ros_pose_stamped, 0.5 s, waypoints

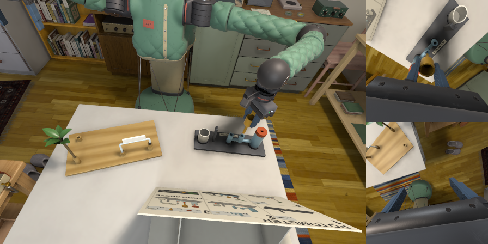R 654 -312 402, 0 0 -100, 0 -100 0, 110. L 708 470 165, 0 0 -100, -87 -49 0, 33. Camera 1210 257 713, -63 -4 -77, -14 99 6
right_pose: {position: {x: 0.6543, y: -0.3124, z: 0.4019}, orientation: {x: -1.000, y: 0.000, z: -0.001, w: 0.001}}
right_gripper: {position: 0.1100}
left_pose: {position: {x: 0.7080, y: 0.4700, z: 0.1651}, orientation: {x: -0.864, y: 0.503, z: -0.002, w: 0.001}}
left_gripper: {position: 0.0329}

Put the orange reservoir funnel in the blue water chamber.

right_pose: {position: {x: 0.6541, y: -0.3124, z: 0.4021}, orientation: {x: -1.000, y: 0.000, z: -0.001, w: 0.001}}
left_pose: {position: {x: 0.7108, y: 0.4693, z: 0.1469}, orientation: {x: -0.864, y: 0.503, z: -0.002, w: 0.001}}
left_gripper: {position: 0.0293}
